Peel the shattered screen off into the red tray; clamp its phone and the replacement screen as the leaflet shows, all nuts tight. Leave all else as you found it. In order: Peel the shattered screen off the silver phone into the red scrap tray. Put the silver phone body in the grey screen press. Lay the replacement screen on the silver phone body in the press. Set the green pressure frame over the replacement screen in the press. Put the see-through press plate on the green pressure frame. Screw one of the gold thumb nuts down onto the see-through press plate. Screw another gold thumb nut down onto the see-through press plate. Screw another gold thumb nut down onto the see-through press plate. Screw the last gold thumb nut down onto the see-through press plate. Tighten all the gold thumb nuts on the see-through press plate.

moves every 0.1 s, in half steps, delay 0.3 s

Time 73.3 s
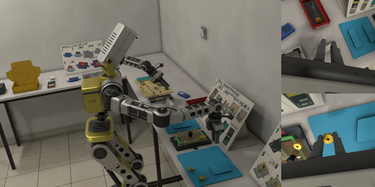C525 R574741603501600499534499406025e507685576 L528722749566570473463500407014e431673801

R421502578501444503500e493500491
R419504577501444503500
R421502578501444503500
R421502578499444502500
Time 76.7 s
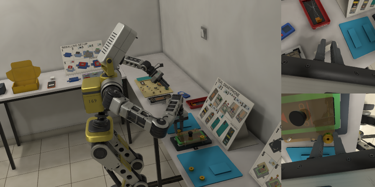C525 R534751644500600500405500469025e504699578 L528722749566570473463500407014e431673801

hold
R500500500
hold
hold
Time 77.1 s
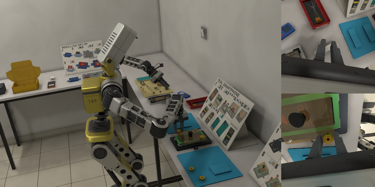C525 R534751644500600500405500469036e504700578 L528722749566570473463500407014e431673801

hold
R498502484
R493504469
R483504467
R474502474
R462502487499500502500
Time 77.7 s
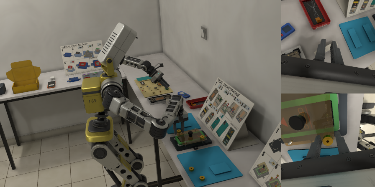C525 R533751641500600500405500469037e503699575 L528722749566570473463500407014e431673801

R461502501
R469502518
R476502533
R485502543e521504528
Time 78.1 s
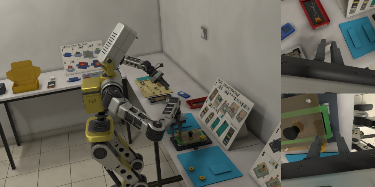C525 R527751637501600500405501470036e499699570 L528722749566570473463500407014e431673801

R496500542
R510500534
R526500528
R539500516
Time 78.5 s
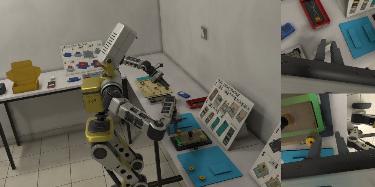C525 R523752643500600499405500470034e502700575 L528722749566570473463500407014e431673801

R541500499
R533500481
R525500465
R515498458
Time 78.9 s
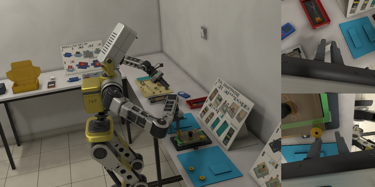C525 R529752648499600501405500469036e505700580 L528722750566570473463500407014e431673801

R505498461
R491500468
R474500474
R462500487
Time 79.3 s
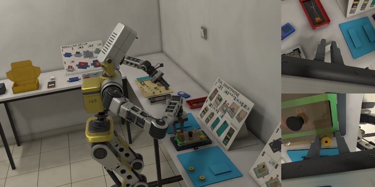C525 R533751641500600501405501469037e503699575 L528722749566570473463500407014e431673801

R461500501
R471500518
R478500534
R485500543
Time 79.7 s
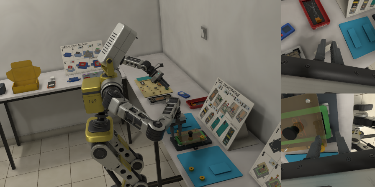C525 R527751637501600500405501470036e499698570 L528722749566570473463500407014e431673801

R496500542
R510500534
R526500528
R539500516
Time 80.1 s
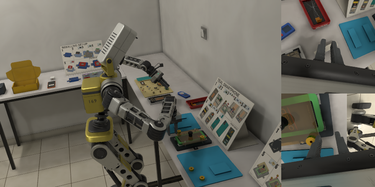C525 R523751643500600499405500470034e502700575 L528722749566570473463500407014e431673801

R541500499
R533500481
R525500465
R515498458
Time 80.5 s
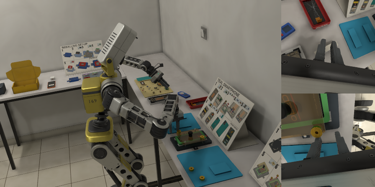C525 R529752648499600501405500469036e505701580 L528722750566570473463500407014e431673801

R505498461
R491500468
R476500475
R462500487
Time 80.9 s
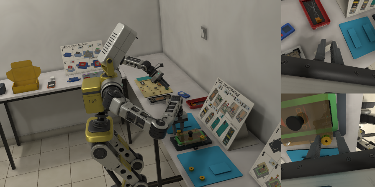C525 R533751641500600501405501469037e502699575 L528722749566570473463500407014e431673801

R461500501
R469500518
R476500533
R485500543
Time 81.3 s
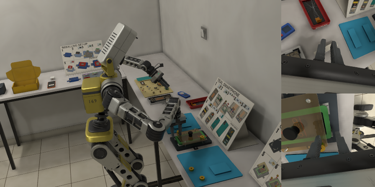C525 R527751637501600500405501470036e499699570 L528722749566570473462500407014e431673801

R496500542
R510500534
R526500528
R538500518e516492519
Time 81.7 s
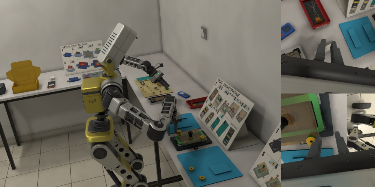C525 R523752643500600499405499470034e502701575 L528722749566570473463500407014e431673801

R544500503
R539500483
R532500468
R521500465
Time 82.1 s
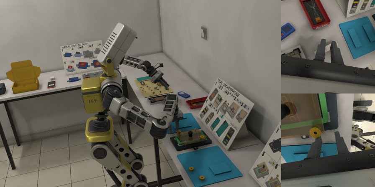C525 R528752648499600501405499468034e505700580 L528722750566570473463500407014e431673801

hold
hold
hold
R502500484
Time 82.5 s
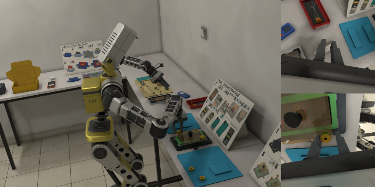C525 R532752643500600501405500469036e504699577 L528722749566570473463500407014e431673801

R501500470
R490500466
R475502471
R461502484
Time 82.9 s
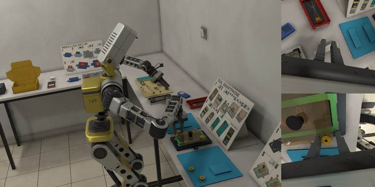C525 R533751641501600501405501469037e503699575 L528722750566570473463500407014e431673801

R456498497
R470478501
R484458498
R501456481500494500500
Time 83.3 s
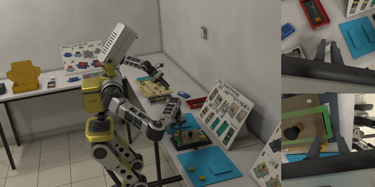C525 R528751636501600500404501470037e499698570 L528722749566570473462500407014e431673801

R510470465500488500500
R518484438500478500500
R526492415500470500500
R528498404500466500500
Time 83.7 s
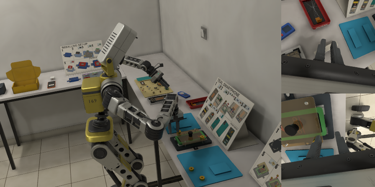C525 R527743631500600500407500463036e497695567 L528722749566570473463500407014e431673801

R529502402500466500500
R527500401500466500500
R527500401498464499500
R527500401498464499500
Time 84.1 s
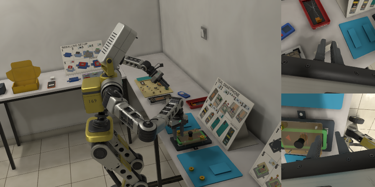C525 R532743613500600501417500444036e487689556 L528722749566570473463500407014e431673801

R529500402500466500500
R529500402500466500500
R529500402500464500500
R529500402498464499500
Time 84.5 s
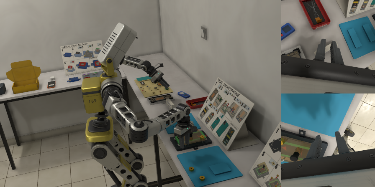C525 R538743591500600500434500425036e479685550 L528722749566570473463500407014e431673801

R528500404499466497500
R527500405501466498500
R526500409500466500500
R523504421498472499500
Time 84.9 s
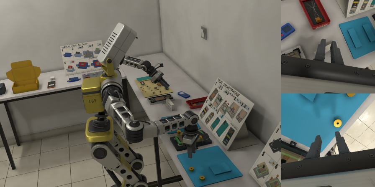C525 R544743570500600500456500410036e475683549 L528722749566570473463500407014e431673801

R518512438498478499500
R511520461498486499500
R506522481498492499500
R502516494
